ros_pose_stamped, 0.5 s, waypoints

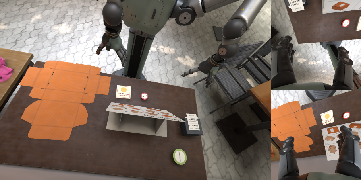R 447 -79 359, -2 -3 -100, -1 100 -3, 126, tips 0 -75 145, 23 74 147, 0 74 147, -23 74 147. L 375 416 320, 0 0 -100, 0 -100 0, 126, tips 0 76 145, 23 -74 147, 0 -74 147, -23 -74 147. Base. Camera 891 86 883, -49 1 -87, -26 95 16
right_pose: {position: {x: 0.4472, y: -0.0789, z: 0.3591}, orientation: {x: 0.004, y: -1.000, z: 0.015, w: 0.009}}
right_gripper: {position: 0.1261}
right_thumb: {thumb_x: 0.0000, thumb_y: -0.0753, thumb_z: 0.1451}
right_index: {index_x: 0.0230, index_y: 0.0737, index_z: 0.1467}
right_middle: {middle_x: 0.0000, middle_y: 0.0737, middle_z: 0.1467}
right_ring: {ring_x: -0.0230, ring_y: 0.0737, ring_z: 0.1467}
left_pose: {position: {x: 0.3748, y: 0.4164, z: 0.3202}, orientation: {x: 1.000, y: 0.000, z: -0.001, w: 0.001}}
left_gripper: {position: 0.1261}
left_thumb: {thumb_x: 0.0000, thumb_y: 0.0757, thumb_z: 0.1449}
left_index: {index_x: 0.0230, index_y: -0.0741, index_z: 0.1465}
left_middle: {middle_x: 0.0000, middle_y: -0.0741, middle_z: 0.1465}
left_ring: {ring_x: -0.0230, ring_y: -0.0741, ring_z: 0.1465}
base: {forward: 0.0000, left: 0.0000, turn_left: 0.000}

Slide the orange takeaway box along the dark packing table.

right_pose: {position: {x: 0.4097, y: -0.1845, z: 0.3579}, orientation: {x: 0.004, y: -1.000, z: 0.006, w: 0.005}}
right_index: {index_x: 0.0230, index_y: 0.0736, index_z: 0.1468}
right_middle: {middle_x: 0.0000, middle_y: 0.0736, middle_z: 0.1468}
right_ring: {ring_x: -0.0230, ring_y: 0.0736, ring_z: 0.1468}
left_pose: {position: {x: 0.3749, y: 0.4165, z: 0.3201}, orientation: {x: 1.000, y: 0.000, z: 0.000, w: 0.001}}
base: {forward: 0.0000, left: 0.0001, turn_left: 0.000}
